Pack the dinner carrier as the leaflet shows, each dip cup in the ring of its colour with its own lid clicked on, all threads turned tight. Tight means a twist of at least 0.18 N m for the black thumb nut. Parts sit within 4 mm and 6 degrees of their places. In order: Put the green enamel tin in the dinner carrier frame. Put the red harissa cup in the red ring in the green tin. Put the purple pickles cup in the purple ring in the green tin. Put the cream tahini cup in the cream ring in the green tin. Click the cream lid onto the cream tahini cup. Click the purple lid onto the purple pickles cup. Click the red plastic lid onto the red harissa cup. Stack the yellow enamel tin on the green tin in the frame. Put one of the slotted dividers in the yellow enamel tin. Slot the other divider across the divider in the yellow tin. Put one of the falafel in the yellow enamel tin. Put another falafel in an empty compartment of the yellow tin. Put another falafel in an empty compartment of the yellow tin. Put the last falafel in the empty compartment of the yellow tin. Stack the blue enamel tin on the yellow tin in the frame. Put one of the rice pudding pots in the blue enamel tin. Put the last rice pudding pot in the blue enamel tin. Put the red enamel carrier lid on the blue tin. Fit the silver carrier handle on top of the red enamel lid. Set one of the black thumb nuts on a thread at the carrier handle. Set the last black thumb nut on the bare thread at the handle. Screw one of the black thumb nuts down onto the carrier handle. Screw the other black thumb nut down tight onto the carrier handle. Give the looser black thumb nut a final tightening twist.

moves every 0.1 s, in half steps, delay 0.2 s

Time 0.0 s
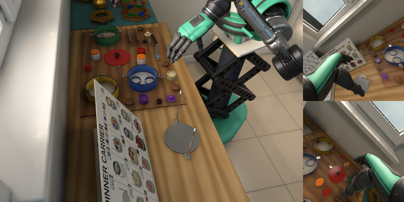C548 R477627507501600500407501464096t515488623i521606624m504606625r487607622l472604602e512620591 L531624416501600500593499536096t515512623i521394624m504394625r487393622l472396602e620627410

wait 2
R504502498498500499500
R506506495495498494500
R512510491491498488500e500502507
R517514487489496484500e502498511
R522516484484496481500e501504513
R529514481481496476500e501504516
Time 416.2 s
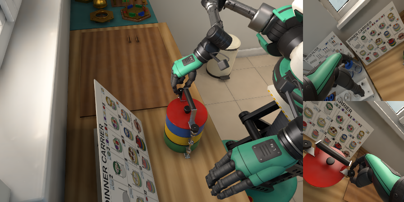C548 R531656403501600498402501482009t509530624i521564625m506544571r490540563l478541557e568612495 L549624308501600499598499518096t515512623i521394624m504394625r487393622l472396602e636626285

Rt504499500i498502500
Rt502496500i499505500
Rt501496500
Rt496497500i504503500
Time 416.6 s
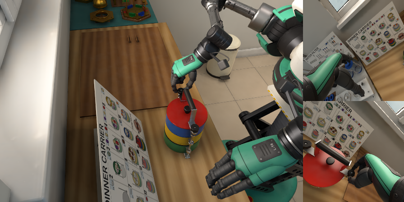C548 R531656404501600498402501482012t515528625i515565626m506544571r490540563l478541557e568612495 L549624308501600499598499518096t515512623i521394624m504394625r487393622l472396602e636626285

R500500500t489501500i511499500
Rt484506500i515495500
Rt485508500i514492500
Rt493509499i506492499
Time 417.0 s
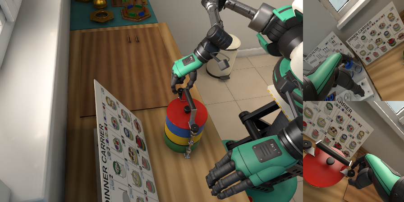C548 R531656403501600498402501482017t509525625i522569626m506544571r490540563l478541557e568612495 L549624308501600499598499518096t515512623i521394624m504394625r487393622l472396602e636626285

Rt502510499i498491498
Rt508511499i494489498
Rt509506500i494492499
Rt509505500i495493498
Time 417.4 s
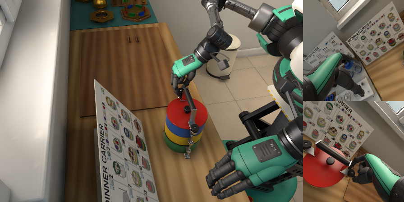C548 R531656403501600498402501482002t500535624i530560625m506544571r490540563l478541557e568612495 L549624308501600499598499518096t515512623i521394624m504394625r487393622l472396602e636626285

Rt509505499i495494497
Rt510505499i494494497
Rt511505498i493494497
Rt512505498i493494497
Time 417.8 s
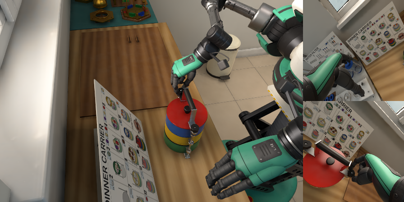C548 R531656403501600498402501482003t502534624i527561626m506544571r490540563l478541557e568612495 L549624308501600499598499518096t515512623i521394624m504394625r487393622l472396602e636626285

Rt512506498i493493497
Rt511508498i494492498
Rt510509498
Rt505499500i497501500
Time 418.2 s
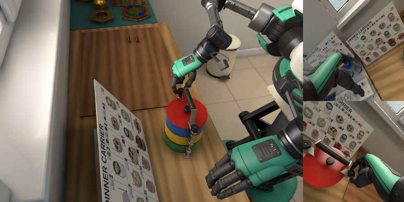C548 R531656403501600498402501482010t510530624i519565625m506544571r490540563l478541557e568612495 L549624308501600499598499518096t515512623i521394624m504394625r487393622l472396602e636626285

Rt503497500i499503500
Rt502495500i499505500
Rt498496500i501504500
Rt491499500i508501500
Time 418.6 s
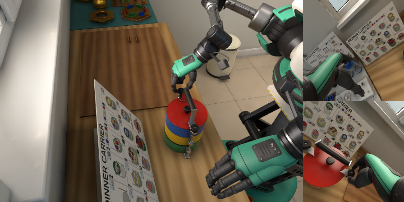C548 R531656403501600498402501482014t516527625i515567626m506544571r490540563l478541557e568612495 L549624308501600499598499518096t515512623i521394624m504394625r487393622l472396602e636626285

Rt485504500i514496500
Rt484508500i516492500
Rt490509499i510492499
Rt499509499i501491499
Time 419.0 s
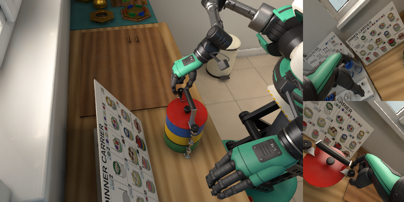C548 R531656403501600498402501482015t505526625i526568626m506544571r490540563l478541557e568612495 L549624308501600499598499518096t515512623i521394624m504394625r487393622l472396602e636626285

Rt506510499i495490498
Rt508510499i493490498
Rt508505500i495494498
Rt508504500
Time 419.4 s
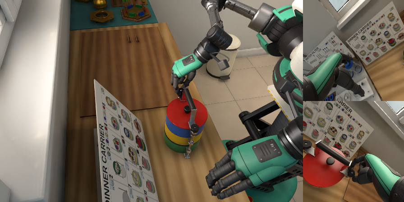C548 R531656403501600498402501482001t501536624i530558625m506544571r490540563l478541557e568612495 L549624308501600499598499518096t515512623i521394624m504394625r487393622l472396602e636626285

Rt509504499i495495497
Rt510504498i494495497
Rt511505498i493495498
Rt512506498i493494498
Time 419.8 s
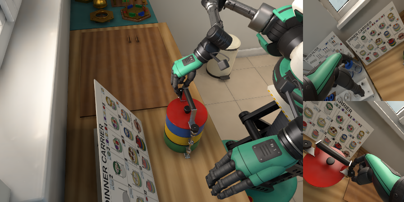C548 R531656403501600498402501482003t503534624i527560625m506544571r490540563l478541557e568612495 L549624308501600499598499518096t515512623i521394624m504394625r487393622l472396602e636626285

Rt511507498i493493498
Rt510508497
Rt508510497
Rt504498500i498503500
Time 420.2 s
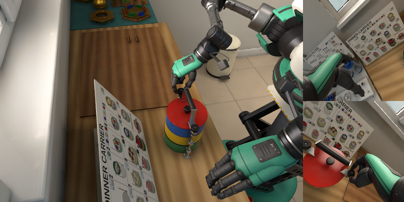C548 R531656403501600498402501482010t512529625i518564626m506544571r490540563l478541557e568612495 L549624308501600499598499518096t515512623i521394624m504394625r487393622l472396602e636626285

Rt502495500i498506500
Rt500495500i499506500
Rt494497500i505503500
Rt487502500i512498500
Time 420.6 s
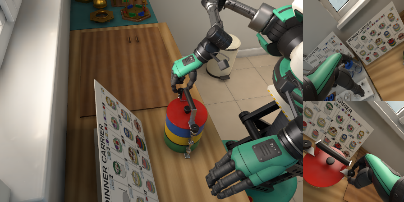C548 R531656403501600498402501482015t516526624i515568626m506544571r490540563l478541557e568612495 L549624308501600499598499518096t515512623i521394624m504394625r487393622l472396602e636626285

Rt484507500i516493500
Rt487509500i512492500
Rt495509499i504492499
Rt504510499i497491498
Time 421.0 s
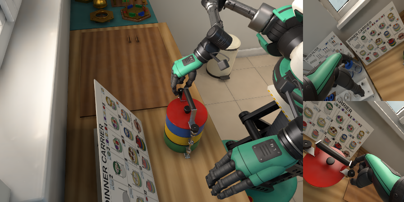C548 R531656403501600498402501482012t502528625i529566626m506544571r490540563l478541557e568612495 L549624308501600499598499518096t515512623i521394624m504394625r487393622l472396602e636626285

Rt509511499i494489498
Rt509505500i495493498
hold
Rt509504499i495495497
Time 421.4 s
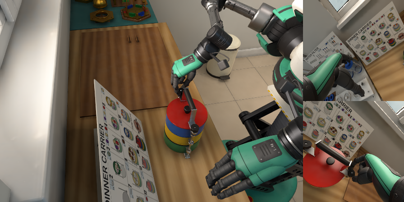C548 R531656403501600498402501482000t501536624i529559626m506544571r490540563l478541557e568612495 L549624308501600499598499518096t515512623i521394624m504394625r487393622l472396602e636626285

Rt510504499i494495498
R502500501t511504498i493495497
Rt512505498i493494498
Rt512507498i493493498
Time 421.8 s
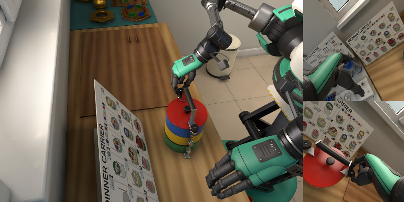C548 R531656403501600498402501482005t504533624i525561626m506544571r490540563l478541557e568612495 L549624308501600499598499518096t515512623i521394624m504394625r487393622l472396602e636626285

Rt511508498i494492498
Rt509510497
Rt505499500i498501500
R501500498t503496500i499504500
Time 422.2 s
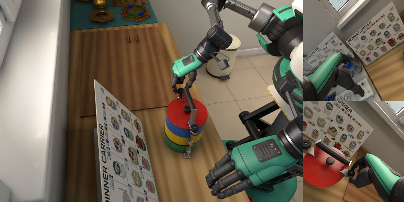C548 R531656404501600498402501482011t513529625i516565626m506544571r490540563l478541557e568612495 L549624308501600499598499518096t515512623i521394624m504394625r487393622l472396602e636626285

Rt502495500i499505500
Rt497497499i502503499
Rt489500500i509500500
Rt484505500i515495500
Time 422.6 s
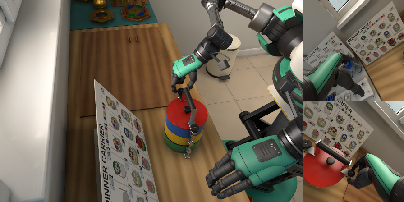C548 R532656403501600498402501482017t516525625i515569626m506544571r490540563l478541557e568612495 L549624308501600499598499518096t515512623i521394624m504394625r487393622l472396602e636626285

Rt485508500i515492500
Rt492509499i508492499
Rt501510500i500491499
Rt507511499i494490498
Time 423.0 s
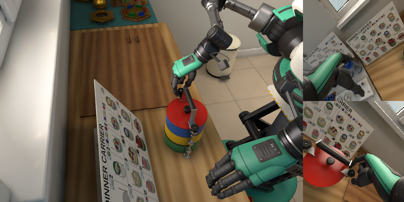C548 R531656403501600498402501482010t499530625i531564626m506544571r490540563l478541557e568612495 L549624308501600499598499518096t515512623i521394624m504394625r487393622l472396602e636626285

Rt508510499i494490498
Rt509505500i495493498
Rt509504500i495494498
Rt510504499i494495497
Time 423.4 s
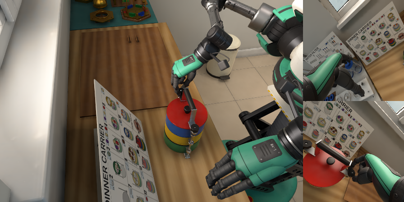C548 R531656403501600498402501482000t500536624i529559626m506544571r490540563l478541557e568612495 L549624308501600499598499518096t515512623i521394624m504394625r487393622l472396602e636626285

Rt511505498i493494497
Rt511505498i493494497
Rt511506497i493493497
Rt511508497i494492497
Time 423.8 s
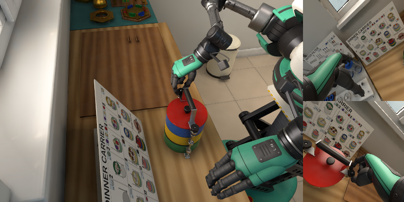C548 R531656403501600498402501482007t506532624i524563626m506544571r490540563l478541557e568612495 L549624308501600499598499518096t515512623i521394624m504394625r487393622l472396602e636626285

Ri495491497
Rt507510498i498491498
Rt502497500i498503500
Rt501495500i499505500
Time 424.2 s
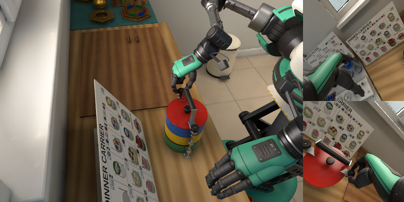C548 R531656403501600498402501482010t514529624i517565625m506544571r490540563l478541557e568612495 L549624308501600499598499518096t515512623i521394624m504394625r487393622l472396602e636626285

Rt499495500i500505500
Rt493497500i507502500
Rt486502500i513498500
Rt484507500i516493500
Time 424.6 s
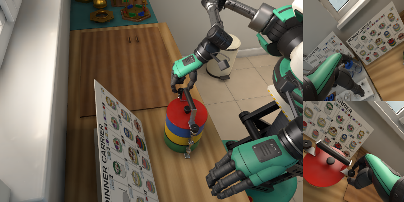C548 R531656403501600498402501482016t516525624i515569625m506544571r490540563l478541557e568612495 L549624308501600499598499518096t515512623i521394624m504394625r487393622l472396602e636626285

Rt489509500i511492500
Rt497510499i503491499
Rt505510499i496490498
Rt508510499i493490497
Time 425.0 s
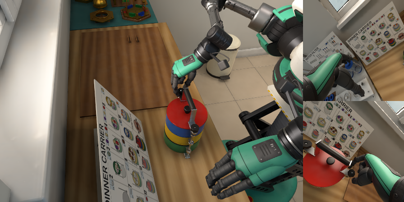C548 R531656403501600498402501482009t499530625i531564626m506544571r490540563l478541557e568612495 L549624308501600499598499518096t515512623i521394624m504394625r487393622l472396602e636626285

Rt508505500i495493498
Rt508504500i495494498
Rt509504499i495495498
Rt510504499i494495498
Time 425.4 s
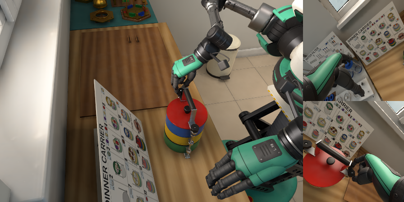C548 R531656403501600498402501482000t502536624i529559625m506544571r490540563l478541557e568612495 L549624308501600499598499518096t515512623i521394624m504394625r487393622l472396602e636626285

Rt511504498i494495497
Rt511505498i493494497
Rt511507498i493493498
Rt510508498i494492498
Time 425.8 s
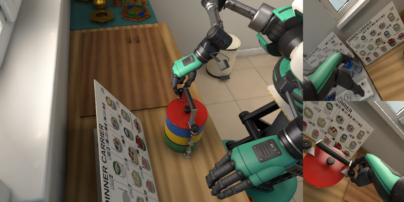C548 R531656403501600498402501482007t507532624i524563625m506544571r490540563l478541557e568612495 L549624308501600499598499518096t515512623i521394624m504394625r487393622l472396602e636626285

Rt509509497
Rt504498500i497502500
Rt502495500i498504500
Rt501495500i499505500
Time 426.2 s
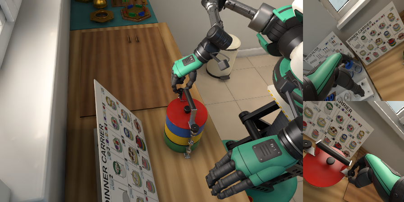C548 R531656403501600498402501482011t515529624i516565626m506544571r490540563l478541557e568612495 L549624308501600499598499518096t515512623i521394624m504394625r487393622l472396602e636626285

Rt496497500i504503500
R500500500t488501500i511500500
Rt483506500i515495500e501494498
Rt485508500i514492500
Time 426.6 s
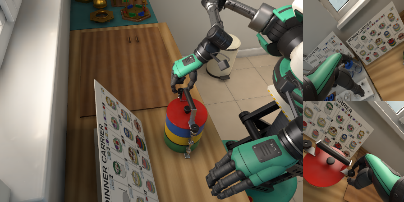C548 R532656403501600498402501482018t514524625i517570626m506544571r490540563l478541557e568612495 L549624308501600499598499518096t515512623i521394624m504394625r487393622l472396602e636626285

Rt494509499i507492499
Rt503510499i499490498
Rt508511499i494489498
Rt509506500i494492498
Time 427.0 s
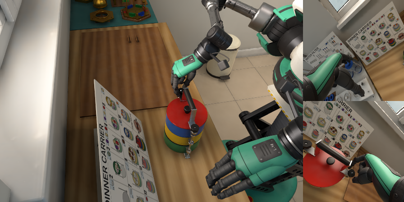C548 R531656403501600498402501482005t498533624i532561625m506544571r490540563l478541557e568611495 L549624308501600499598499518096t515512623i521394624m504394625r487393622l472396602e636625285

hold
Rt508505500i495494498
Rt508505499i495494498
Rt509505499i495494498
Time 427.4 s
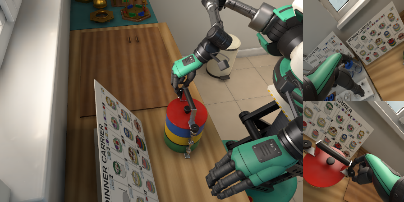C548 R531656403501600498402501482002t502535625i529559626m506544571r490540563l478541557e568611495 L549624308501600499598499518096t515512623i521394624m504394625r487393622l472396602e636625285

Rt510505498i495494497
Rt510506498i495494497
Rt510506498i495494497
hold
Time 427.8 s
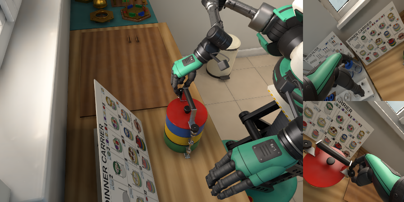C548 R531656403501600498402501482006t504532624i525562626m506544571r490540563l478541557e568611495 L549624308501600499598499518096t515512623i521394624m504394625r487393622l472396602e636625285

Rt503499500i498501500
Rt501497500i500503500
Rt499496500i501505500
Rt498497500i503503500
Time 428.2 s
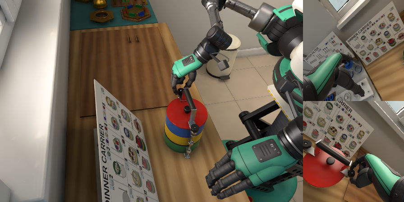C548 R531656403501600498402501482010t507529624i522565626m506544571r490540563l478541557e568611495 L549624308501600499598499518096t515512623i521394624m504394625r487393622l472396602e636625285

Rt494500500i505500500
Rt492504500i508496500
Rt492506500i508494500
Rt496507500i505494500
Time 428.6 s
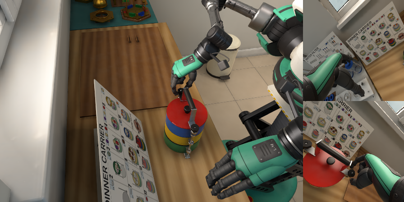C548 R531656403501600498402501482014t504527624i526568626m506544571r490540563l478541557e568611495 L549624308501600499598499518096t515512623i521394624m504394625r487393622l472396602e636625285

Rt502508500i499492499
Rt507510500i494490498
Rt508510499i493490497
Rt508505500i495494498
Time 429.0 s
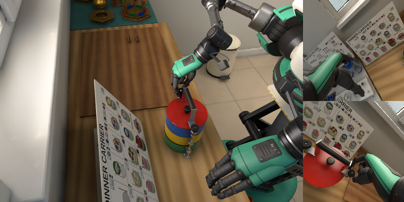C548 R531656403501600498402501482002t500535624i531559625m506544571r490540563l478541557e568611495 L549624308501600499598499518096t515512623i521394624m504394625r487393622l472396602e636625285

hold
hold
Ri497494498
Rt507505499
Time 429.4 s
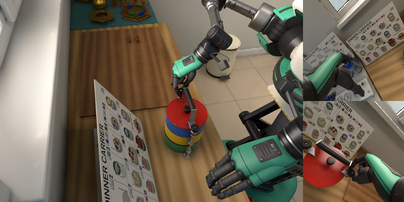C548 R531656403501600498402501482001t502536625i528559625m506544571r490540563l478541557e568611495 L549624308501600499598499518096t515512623i521394624m504394625r487393622l472396602e636625285

hold
Rt508505499i497494498
hold
Ri496494498
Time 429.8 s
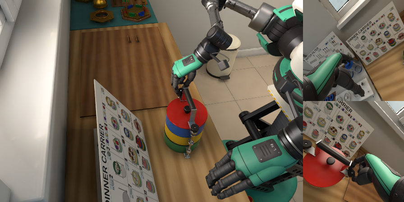C548 R531656403501600498402501482002t502535624i528559625m506544571r490540563l478541557e568611495 L549624308501600499598499518096t515512623i521394624m504394625r487393622l472396602e636625285

Rt504506499i498495498
Rt499500500i501500499
Rt496496500i504504500
Rt497495500i502505500
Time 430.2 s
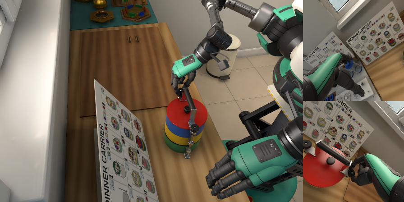C548 R531656403501600498402501482003t503534624i527560626m506544571r490540563l478541557e568611495 L549624308501600499598499518096t515512623i521394624m504394625r487393622l472396602e636625285

Rt502493500i497506500
Rt509493500i491506500
Rt513494500i488505500
Rt499500500i501500500
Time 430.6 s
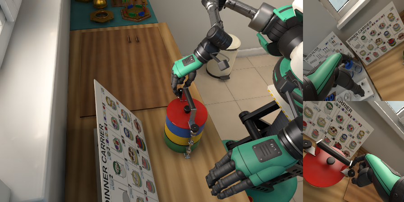C548 R531656403501600498402501482012t502528624i528566625m506544571r490540563l478541557e568611495 L549624308501600499598499518096t515512623i521394624m504394625r487393622l472396602e636625285

Rt501500500i499500500m500500501r500500501
Rt505499500i495501500m500500503r500500502l501499502
Rr500500502l501498503
Rt506495500i495504500r500500502
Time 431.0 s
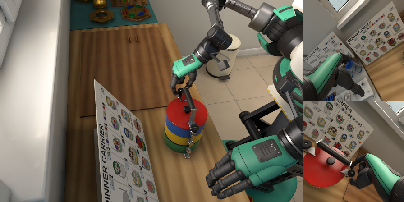C548 R531656403501600498402501482016t507526624i524569626m506544571r490540564l478541557e568611495 L549624308501600499598499518096t515512623i521394624m504394625r487393622l472396602e636625285

R500500500500502500500i498503500
hold
R502500501500500500500t500499500
hold
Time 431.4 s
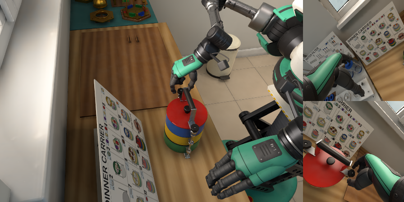C548 R531656403501600498401501483022t515521624i515573626m506544574r490540566l479539560e568611495 L549624308501600499598499518096t515512623i521394624m504394625r487393622l472396602e636625285

hold
R500490500
R500468500
R502442491502496501500
